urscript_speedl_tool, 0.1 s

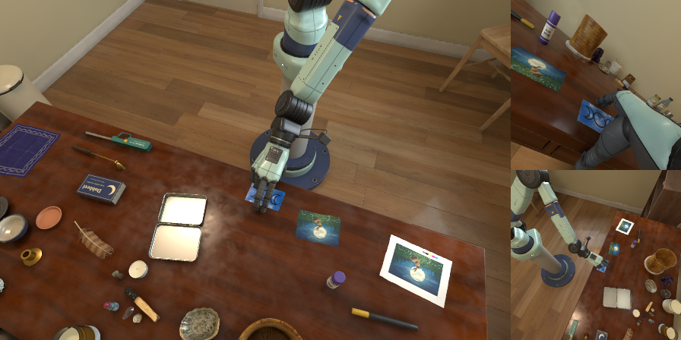R 25 682 341, -14 94 -30, -41 -33 -85, 96, tips 15 -12 123, 24 107 124, 6 109 125, -10 40 66, -21 39 60. Camera 1423, -2 85 52, 100 2 0

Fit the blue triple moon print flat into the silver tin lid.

speedl(in_tool([0.003, -0.056, -0.028, 0.00, 0.00, 0.00]), a=5)
rq_move(12)
set_thumb([0.000, 0.000, 0.000])
set_index([0.000, 0.000, 0.000])
set_middle([0.000, -0.017, 0.003])
set_ring([0.000, 0.000, 0.000])
set_little([0.000, 0.000, 0.000])
